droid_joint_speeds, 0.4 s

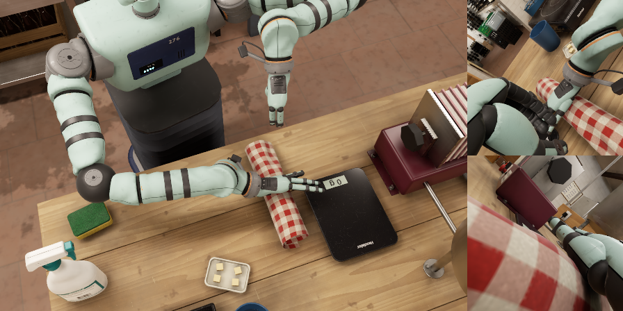R joints 84 32 -74 87 -141 27 -150, 581 118 15, 24 39 -89, 48 75 46, 26, tips 49 86 63, 22 120 82, 4 129 86. L joints 94 76 -50 129 113 -96 82, 448 140 191, 0 0 -100, -91 42 0, 19, tips 13 -24 104, 18 -55 105, 4 -55 105. Torso joints 186. Base. Camera 938 -212 1073, -44 22 -87, 49 87 -3

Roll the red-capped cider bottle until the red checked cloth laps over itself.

[0.04, 0.03, 0.00, 0.04, 0.02, 0.03, 0.00, 0.69, 0.000, 0.003, -0.001, 0.000, 0.000, 0.000, 0.000, 0.000, 0.000, 0.00, 0.00, 0.00, 0.00, 0.00, 0.00, 0.00, 0.76, 0.000, 0.000, 0.000, 0.000, 0.000, 0.000, 0.000, 0.000, 0.000, 0.000, 0.000, 0.000, 0.000]
